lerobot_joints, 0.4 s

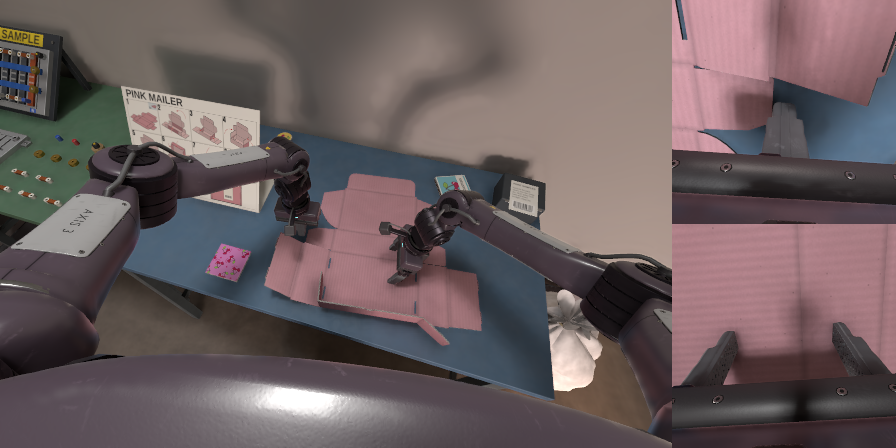R joints 50 29 -78 68 -59 -15 28, 488 -104 797, 1 26 -96, 100 -2 0, 90. L joints 69 18 -105 53 -61 -3 123, 549 159 814, 0 0 -100, 5 100 0, 0. Torso joints 845. Base. Head 7 57. Camera 123 9 1543, 53 7 -84, 12 -99 0
{"right_j1.pos": 49.8, "right_j2.pos": 29.0, "right_j3.pos": -77.9, "right_j4.pos": 68.0, "right_j5.pos": -58.6, "right_j6.pos": -14.6, "right_j7.pos": 27.6, "right_grip.pos": 82, "left_j1.pos": 69.2, "left_j2.pos": 18.3, "left_j3.pos": -104.9, "left_j4.pos": 52.6, "left_j5.pos": -60.9, "left_j6.pos": -3.1, "left_j7.pos": 123.4, "left_grip.pos": 0, "t1.pos": 845.2, "forward.pos": 0.0, "left.pos": 0.0, "turn_left.pos": 0.0, "pan.pos": 7.0, "tilt.pos": 57.3}

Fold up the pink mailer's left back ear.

{"right_j1.pos": 49.1, "right_j2.pos": 28.6, "right_j3.pos": -78.6, "right_j4.pos": 66.7, "right_j5.pos": -57.4, "right_j6.pos": -14.6, "right_j7.pos": 26.5, "right_grip.pos": 82, "left_j1.pos": 67.7, "left_j2.pos": 17.0, "left_j3.pos": -105.3, "left_j4.pos": 49.8, "left_j5.pos": -59.5, "left_j6.pos": -2.8, "left_j7.pos": 122.3, "left_grip.pos": 0, "t1.pos": 844.3, "forward.pos": 0.0, "left.pos": 0.0, "turn_left.pos": 0.0, "pan.pos": 7.1, "tilt.pos": 57.3}
